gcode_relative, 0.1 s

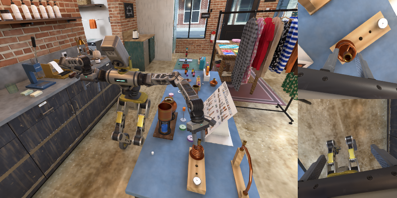R 315 -134 281, 0 0 -100, 0 -100 0, 110. L 500 644 144, 23 20 -95, 68 -74 1, 42. Base. Camera 1098 569 751, -81 -27 -51, -29 95 -4

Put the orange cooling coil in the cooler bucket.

T2 G91 G1 X0.0 Y0.0 Z0.0 A0.0 B0.0 C0.0 S2.0
